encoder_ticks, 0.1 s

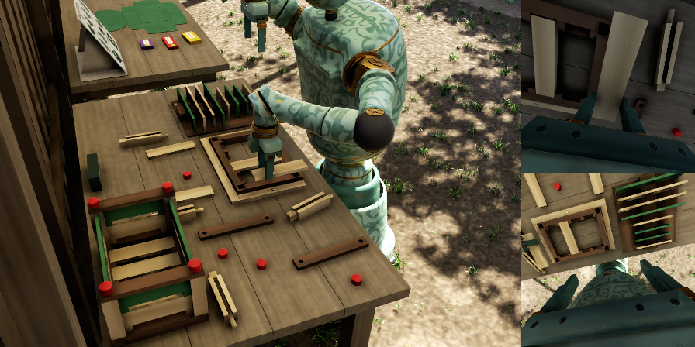R joints 141 21 -80 109 -92 123 -129, 345 -47 326, 0 0 -100, 0 -100 0, 110. L joints 115 64 -102 126 125 -104 -85, 427 270 81, 0 1 -100, -1 100 1, 41. Torso joints 216. Base. Camera 819 1300 869, -28 -76 -59, -94 34 0
3647,2292,1141,3287,1001,3449,584,110,3356,2772,887,3485,3473,868,1083,41,216,0,0,2048

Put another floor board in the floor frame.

3645,2293,1141,3288,1000,3448,585,110,3335,2668,884,3463,3444,910,1144,31,217,0,0,2048
